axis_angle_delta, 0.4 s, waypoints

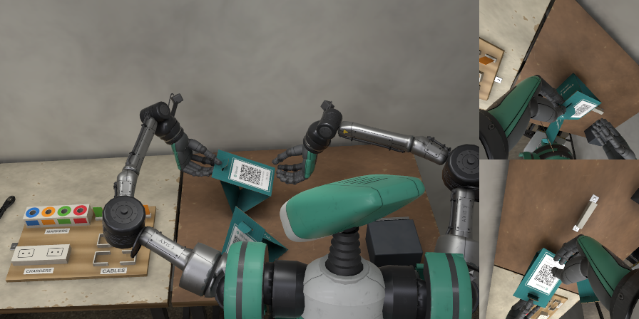R 521 157 159, 11 89 -43, -4 -43 -90, 12, tips 15 33 124, 21 61 125, 4 60 125, -12 61 122, -27 63 109. L 516 332 161, -17 -92 -36, -10 -35 93, 0, tips 15 -38 124, 21 -50 125, 4 -50 123, -12 -48 122, -28 -48 109. Base. Camera -584 77 1247, 71 12 -69, 11 -99 -7

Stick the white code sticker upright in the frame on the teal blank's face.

right position: 0.3 -2.3 1.1; gripper: 4.0; thumb: 0.0 -1.5 0.0; index: 0.0 1.4 0.0; middle: 0.0 1.5 0.0; ring: 0.0 1.2 0.0; little: 0.0 1.3 0.0
left position: -0.1 -3.2 0.6; rotation: 1.00 0.00 0.00 10.7; thumb: -0.1 -1.4 -0.5; index: -0.1 0.9 -0.4; middle: 0.0 0.1 0.0; ring: 0.0 0.2 -0.1; little: 0.0 0.0 0.0
base: 0.0 0.0 0.0
